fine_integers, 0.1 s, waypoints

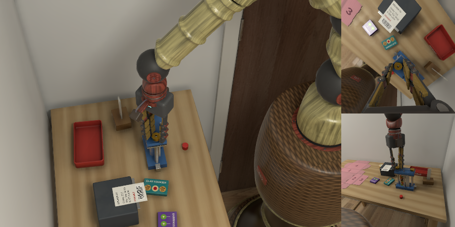R 497 -130 163, -1 0 -100, 63 -78 -1, 32. Camera 749 713 1359, -21 -59 -78, -95 32 0
49712,-13044,16288,-29586,-10449,82,3215

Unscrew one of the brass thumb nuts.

49693,-13059,16338,-31247,-2708,80,3219
